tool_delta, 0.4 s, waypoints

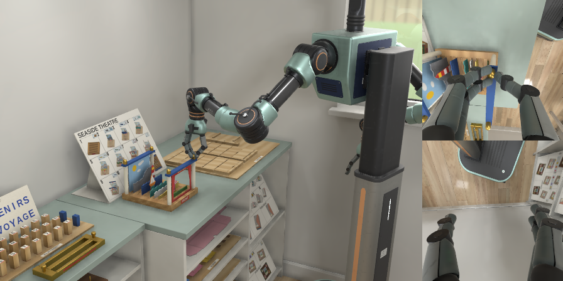R 692 889 2160, 0 100 0, -89 0 46, 126, tips 0 -75 146, 12 74 147, -12 74 147. L -64 709 1922, -7 100 1, 87 6 -48, 2, tips 0 11 145, 12 -9 146, -12 -7 146. Base. Camera 882, 0 32 95, 100 0 0

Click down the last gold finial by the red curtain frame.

R500500500500500500500t500500500i500500500m500500500 L499499492500500500504t500502500i500497500m500497500 B500500500
